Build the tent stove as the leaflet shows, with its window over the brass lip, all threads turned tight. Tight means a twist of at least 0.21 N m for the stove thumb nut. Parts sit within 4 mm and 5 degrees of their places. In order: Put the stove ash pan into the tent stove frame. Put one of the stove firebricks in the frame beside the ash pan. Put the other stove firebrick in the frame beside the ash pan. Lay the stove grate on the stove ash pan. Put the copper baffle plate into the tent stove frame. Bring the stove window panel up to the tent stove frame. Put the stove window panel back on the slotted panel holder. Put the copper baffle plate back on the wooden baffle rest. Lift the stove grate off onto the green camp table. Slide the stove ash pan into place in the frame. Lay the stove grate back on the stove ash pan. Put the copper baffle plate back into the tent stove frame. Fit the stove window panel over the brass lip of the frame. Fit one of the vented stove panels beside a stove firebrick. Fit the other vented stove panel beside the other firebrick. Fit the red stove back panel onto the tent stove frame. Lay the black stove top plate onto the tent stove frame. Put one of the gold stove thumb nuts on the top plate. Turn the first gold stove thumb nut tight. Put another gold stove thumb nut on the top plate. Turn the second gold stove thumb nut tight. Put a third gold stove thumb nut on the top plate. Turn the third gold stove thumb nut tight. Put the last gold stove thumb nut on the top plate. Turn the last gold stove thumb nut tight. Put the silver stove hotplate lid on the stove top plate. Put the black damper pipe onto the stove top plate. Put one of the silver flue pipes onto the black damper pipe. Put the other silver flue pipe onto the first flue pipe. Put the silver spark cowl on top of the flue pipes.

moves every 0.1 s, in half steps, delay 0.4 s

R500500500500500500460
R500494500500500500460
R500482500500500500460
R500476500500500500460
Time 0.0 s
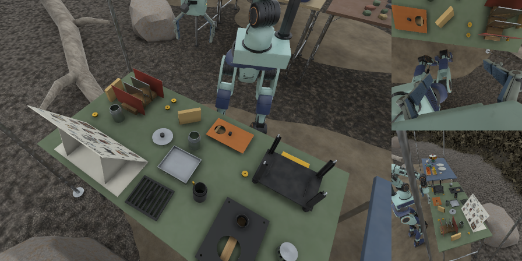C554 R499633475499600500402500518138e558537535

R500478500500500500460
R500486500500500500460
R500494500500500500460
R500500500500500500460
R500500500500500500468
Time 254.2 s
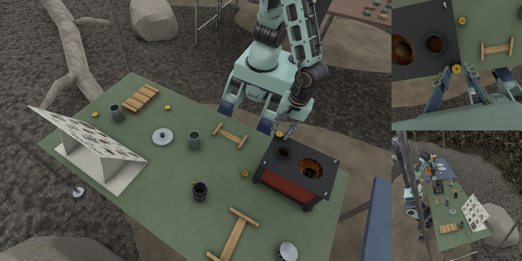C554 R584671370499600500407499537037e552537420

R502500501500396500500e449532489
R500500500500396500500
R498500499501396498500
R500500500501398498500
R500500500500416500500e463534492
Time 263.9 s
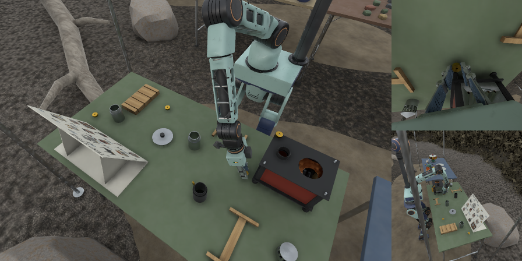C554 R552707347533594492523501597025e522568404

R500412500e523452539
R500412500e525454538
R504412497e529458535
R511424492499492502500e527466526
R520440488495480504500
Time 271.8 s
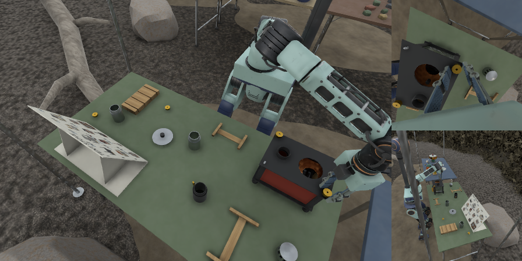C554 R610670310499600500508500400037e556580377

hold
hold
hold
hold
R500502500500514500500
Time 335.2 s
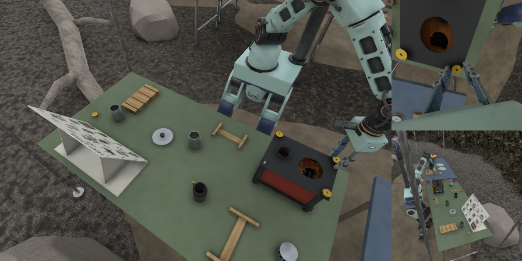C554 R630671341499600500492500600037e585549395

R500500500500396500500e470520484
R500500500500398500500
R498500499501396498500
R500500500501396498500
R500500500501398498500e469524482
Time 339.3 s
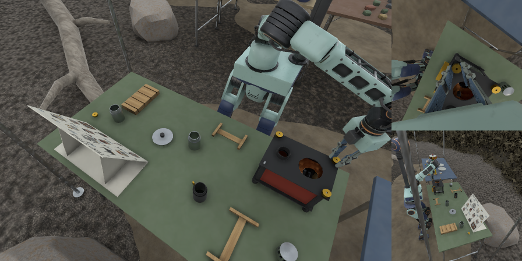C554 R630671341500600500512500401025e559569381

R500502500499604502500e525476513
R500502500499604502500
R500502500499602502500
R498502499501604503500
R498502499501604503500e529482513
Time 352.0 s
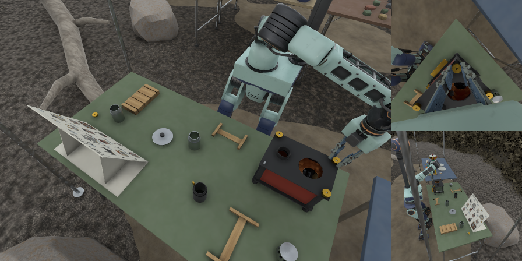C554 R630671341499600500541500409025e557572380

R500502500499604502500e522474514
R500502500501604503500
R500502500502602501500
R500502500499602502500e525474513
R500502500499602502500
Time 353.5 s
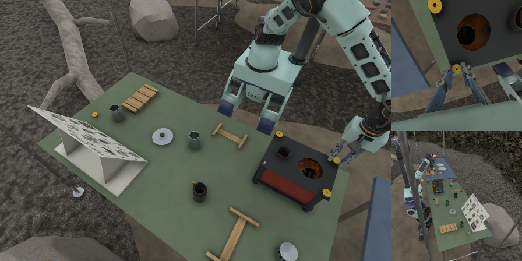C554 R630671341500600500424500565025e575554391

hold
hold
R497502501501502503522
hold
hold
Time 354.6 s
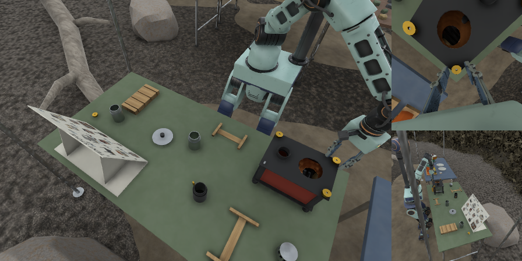C554 R629671341499600500456500590047e580551393

R476444508
R449450516501502498500
R418474527501506498500e453462548
R392494534500508500500e447464554
R385502539500510500500e453468555
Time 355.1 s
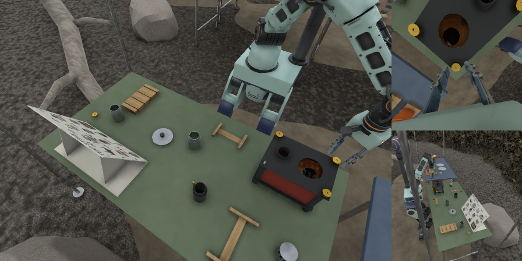C554 R628664341499600500455500590047e579549395

R387504540502510501500
R389504539502510501500
R398504535502508501500
R415502528502506501500
R437502521
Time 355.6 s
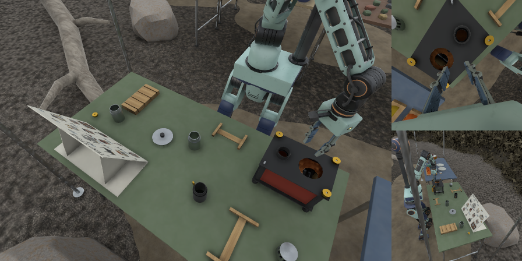C554 R603660349500600499462501592047e568539409

R456502515500502500500
R476500508499502502500
R490500502
hold
hold
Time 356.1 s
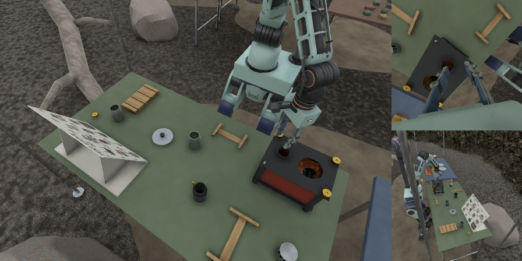C554 R580660357500600500467500594047e561534421

hold
B500499500
B500496500
B501491500
R499500502 B502485500
B503481500
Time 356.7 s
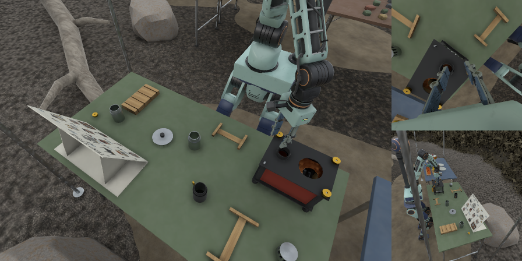C554 R578660358499600500467500594047e561533422

B504477500
B505473500
B505470500
B506467500
B506466500
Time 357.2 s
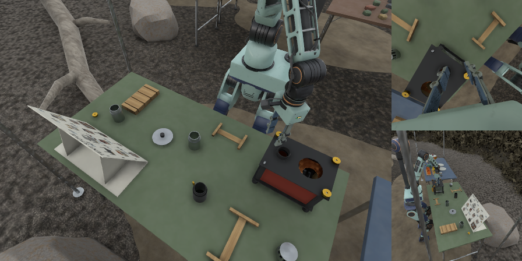C554 R573660360499600500467500594047e556533425

B506464500
B506463500
B506463500
B506464500
B506464500
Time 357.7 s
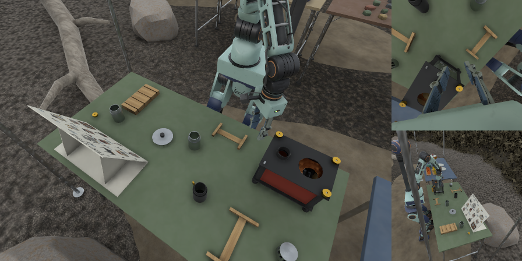C554 R557660367499600500467500594047e540533431

B506466499
B506469499
B505472500
B504475500
B503478500
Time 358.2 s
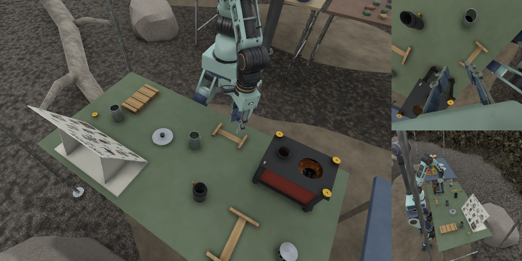C554 R538660375499600500467500594047e521533439

B503483500
B502488500
B501493500
hold
hold
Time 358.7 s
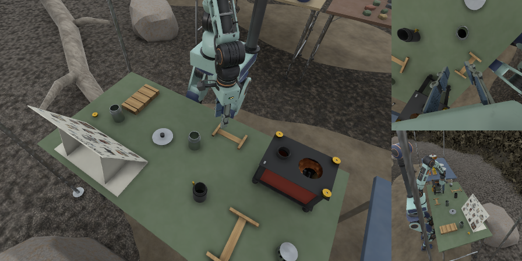C554 R525660381499600500467500595047e508533445

R498502499
R486508506
R467514512500502500500
R445516519500504500500
R421518527500504500500
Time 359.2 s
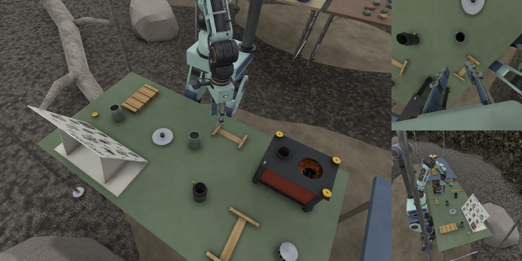C554 R521660382499600500467500595047e504533447

R402518532500504500500
R388520539500506500500
R380520539500508500500
R378522540500510500500e452508523
R378522540500510500500e447512520
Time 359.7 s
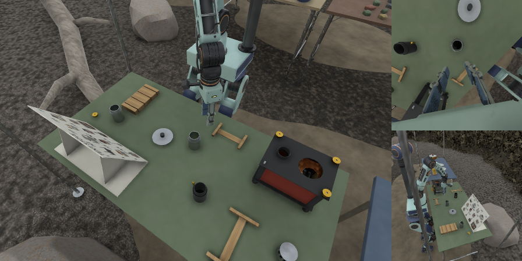C554 R510664386499600499469500595047e501533449

R377522542499510502500e450514519
R379522541499510502500
R376520539499510502500
R379520538502510501500
R380522539502510501500
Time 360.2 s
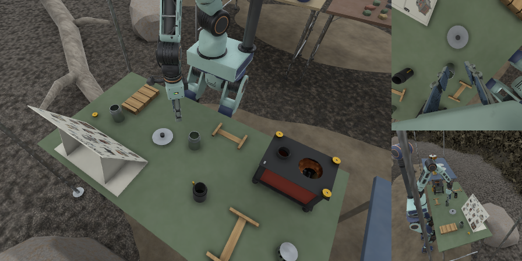C554 R477670396500600500477501597047e489535455

R378522540499510502500
R378522540499510502500e441536523
R378522540501510503500e439542522
R379522538501510503500
R379520538499510502500
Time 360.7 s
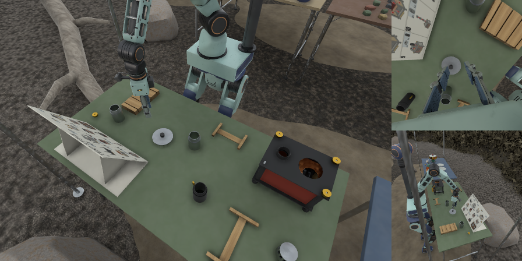C554 R444676407501600500486500599047e474541459

R376522539499510502500
R378526540499510502500
R380532539499508502500
R386540538499508502500e443580513
R395548533501508503500e447586511
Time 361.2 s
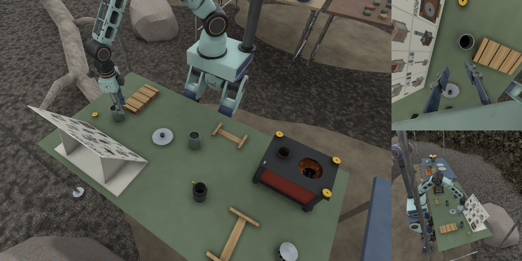C554 R411681418500600500495500600047e457553464

R412550526501506503500
R428546521499504502500
R450534514
R466522509501502503500
R484510501
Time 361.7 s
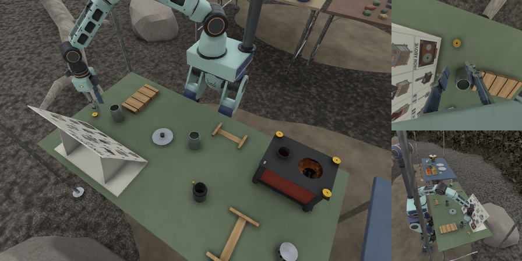C554 R379691429501600500503500600047e442574468

hold
R500500500
hold
hold
hold
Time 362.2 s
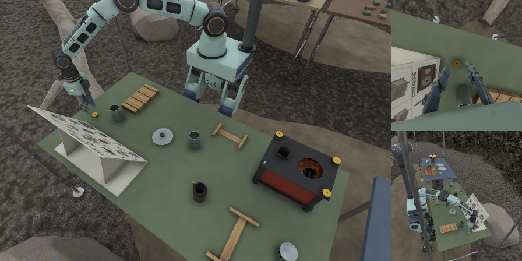C554 R367699433500600500506500600047e436588467

hold
hold
R499500497
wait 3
R500500500498506499500
R500502500498514499500
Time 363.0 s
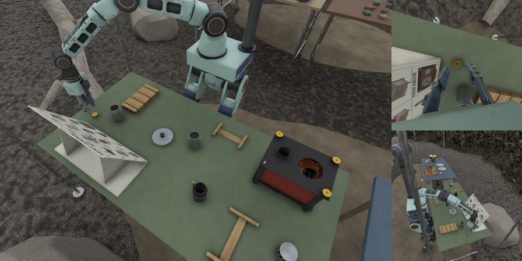C554 R366699433500600500506500600047e436588467

R501502503500522500500
R502502501500526500500
R500512500500524500500
R501526503500516500500
R502540501500508500500
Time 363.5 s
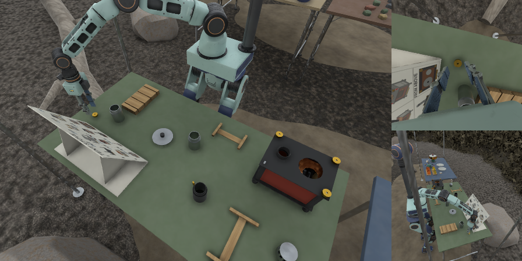C554 R366699433500600500511500599047e436588467

R503546499
R501540498
R500528500
R497514501
hold
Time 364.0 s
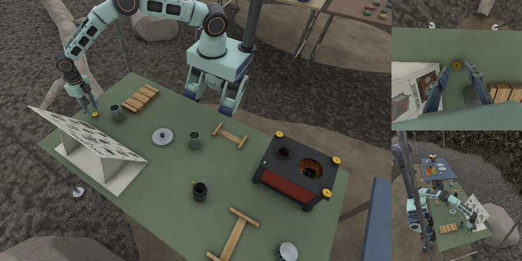C554 R367704433500600499528501596047e436591466

hold
hold
R500500500500500500466
hold
hold
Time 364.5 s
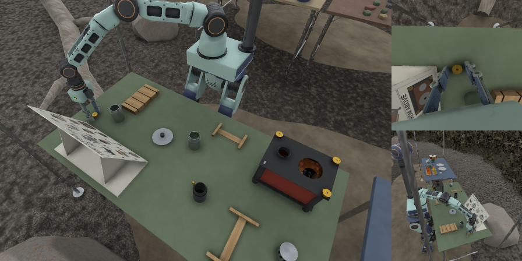C554 R367711433500600499528501596047e435595465

hold
hold
hold
R502490501
R503472499
R512450495500496500500
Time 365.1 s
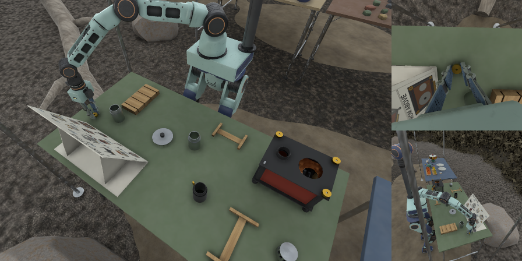C554 R367711433500600499528501596025e435595465

R527434487500488500500
R551424475500478500500
R576420463501470498500e537410506
R589428458501460498500
R586442461501448498500
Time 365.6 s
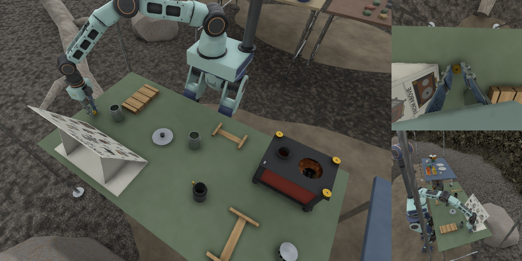C554 R368705433500600499527501596025e436590465

R590458457501444498500
R605470449499446497500
R617474444498444499500
R616476445500442500500e539456493
R617476444501436498500
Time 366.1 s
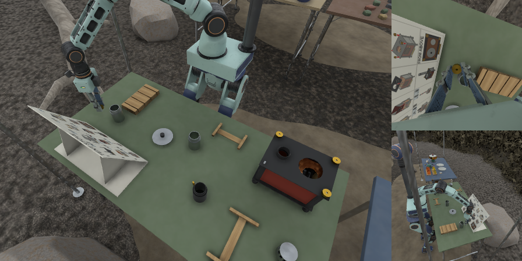C554 R389685423499600500490500599025e448564466

R617476444501432498500
R616476445501432498500
R619476445501428498500
R617476444498426499500e525480486
R614476445498428499500e521486486
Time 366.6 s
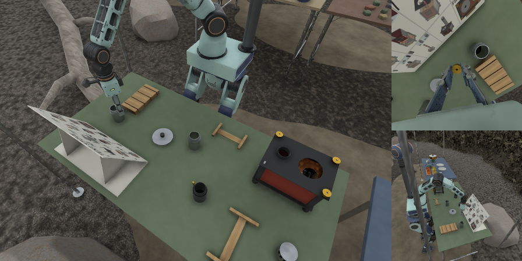C554 R417679409499600499443500582025e458553464

R616476445499426497500e519490481
R619478445501424498500e518496473
R617476444500424500500e516498470
R614476445500426500500e513502466
R617476444499426497500e511508461
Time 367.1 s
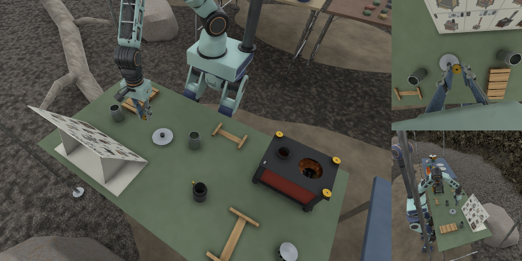C554 R449673394499600499404499529025e467546460

R617478444499426497500e512512455
R614476444498428499500e511516449
R617476444498428499500e513522444
R617476444500430500500e517526437
R614478445500432500500e523528433
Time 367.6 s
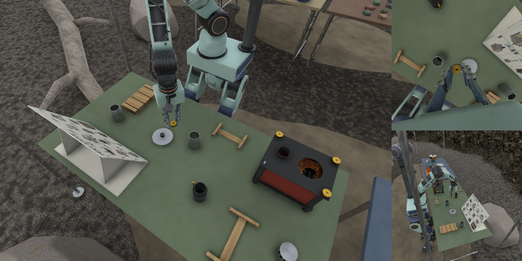C554 R481666379500600500409499459025e471546451

R614478445498436499500e529530432
R617476444498438499500e536534431
R614476445498440499500e544536428
R614476445498444499500e553538428
R613478444498448499500
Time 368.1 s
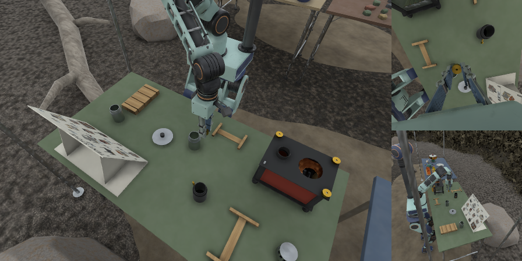C554 R513660364499600500454500411025e477552434

R614478445498450499500
R602486451498458499500
R587498459498466499500
R558514471498478499500
R528526485
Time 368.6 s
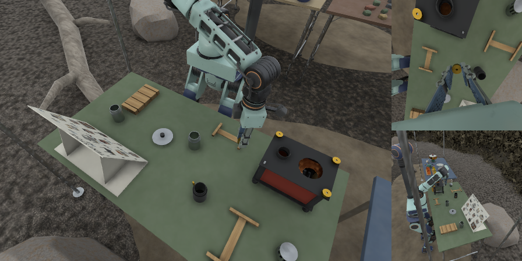C554 R545654349500600500508500400025e490563415

R508522493
R503510499
hold
hold
hold
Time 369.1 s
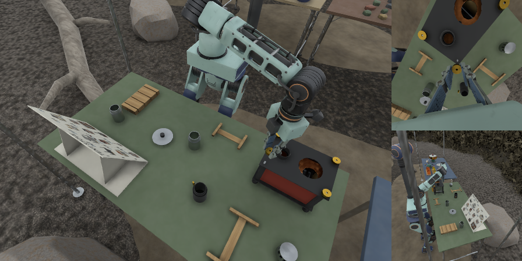C554 R564655340499600500533500406025e506571404

hold
R500500500
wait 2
R500518500e497512494
R500534500499500502500e498518490
R500540500
R500534500499500502500
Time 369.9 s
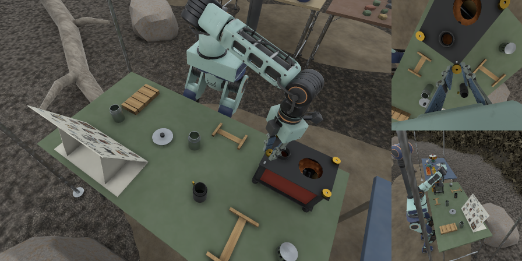C554 R565656340500600499533499406025e506572404

R499526502
R500520500
R500516500
R500516500
R500516500
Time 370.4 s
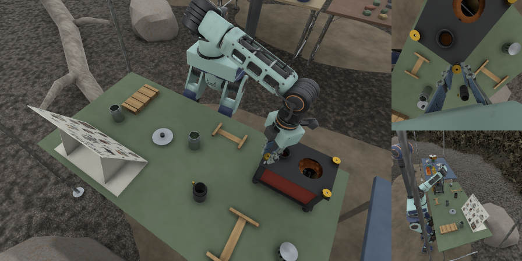C554 R564663340498600499533500406025e506575402

R500514500
R498508499
hold
hold
hold
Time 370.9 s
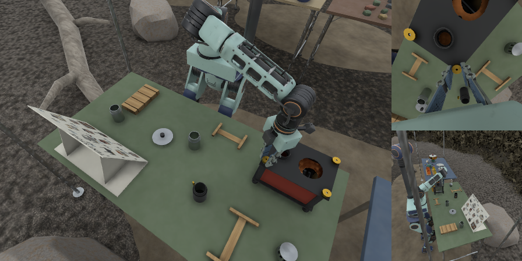C554 R565668340498600499533500406025e506577401

R500504500499514502500
R500510500499532502500
R500508500500552500500e504498500
R500504500498570499500e505492503
R500504500498586499500
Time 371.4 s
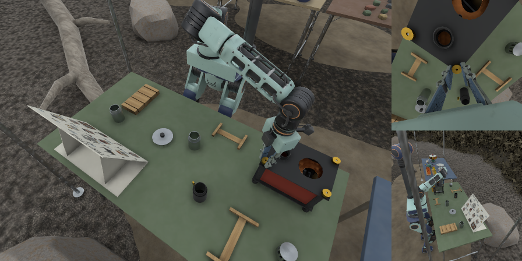C554 R564670340498600499532499405025e506577401

R500504500498594499500
R499504502498600499500
R499504502500602500500e517484507
R499504502499602502500
R499504502499602502500
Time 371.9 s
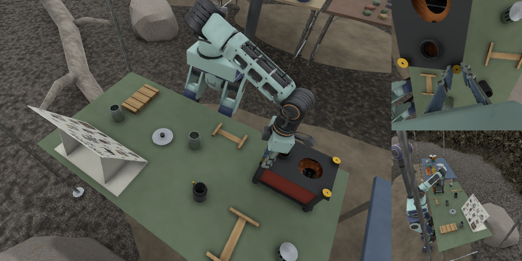C554 R564670339498600499472498404025e508575401

R499504502499600502500e520484506
R499504502499600502500
R499504502499600502500
R499504502499600502500
R501506503497600501500e522486509
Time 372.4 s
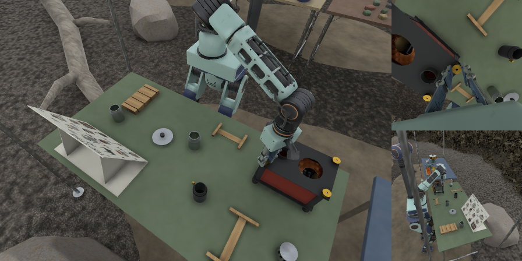C554 R564670339498600499406498466025e513570404

R501506503497602501500
R501506503499600502500
R499506502500600500500
R499506502500600500500
R499506502499600502500e523492508
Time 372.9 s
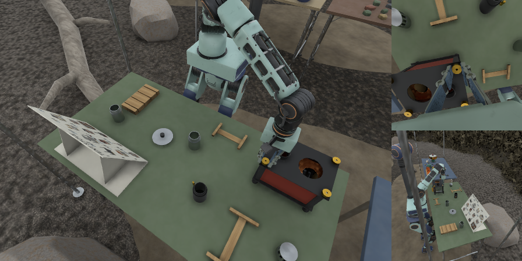C554 R564670339498600498417499556025e519565406

R501506503497600501500
R499506502497598501500
R500506500499582502500
R500506500499564502500
R500506500499536502500
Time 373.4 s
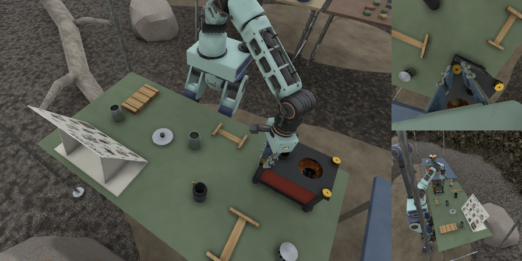C554 R564670339498600499497501600025e526562408

R500506500500512500500
hold
hold
R500506500500496500512
R500506500500488500500
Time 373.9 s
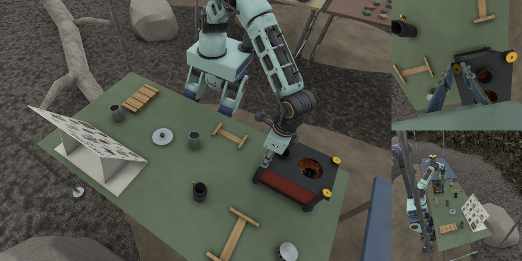C554 R564670339498600499552502586025e531560410

R500504500500474500500
R499500502500456500500
R499500502500430500500e477506492
R502500501502408501500
R501498498502398501500
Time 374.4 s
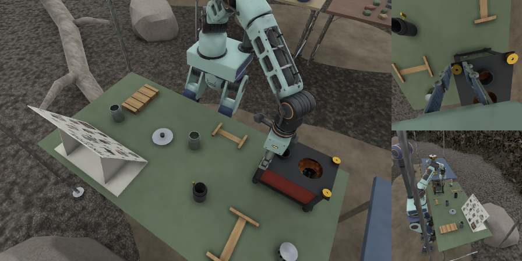C554 R564671339498600499547502588037e531561410

R501498498501396498500
R500500500503394499500e470512489
R499500502502396501500
R501500498500396500500
R502500501503396499500e472518490
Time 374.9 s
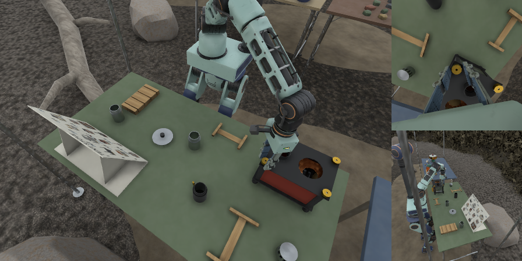C554 R565671339498600499474501597037e526562408

R500500500503396499500
R498500499502398501500
R500500500502396501500
R503500499501394498500e475520492
R500500500501398498500
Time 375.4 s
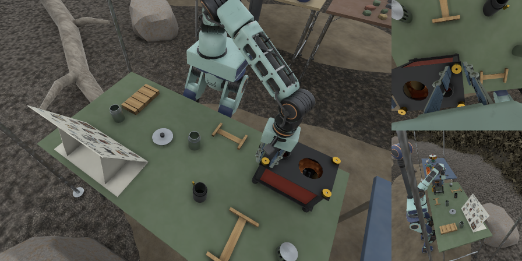C554 R564671340498600499405498532037e519566406

R499500502502398501500
R502500501502398501500e480522490
R501500498502396501500
R498500499500396500500
R500500500500396500500
